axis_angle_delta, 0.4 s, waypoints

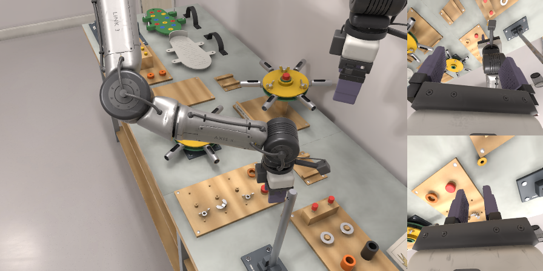R 529 -224 84, 5 5 -100, 74 -68 0, 28. L 579 -120 375, 0 0 -100, 35 -93 0, 94. Base. Camera 755 -727 756, -49 54 -68, 74 68 0

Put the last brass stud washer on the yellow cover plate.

right position: 2.6 -0.7 -2.3; rotation: 0.25 -0.25 0.93 13.0
left position: 0.0 0.0 0.0
base: 0.0 0.0 0.0
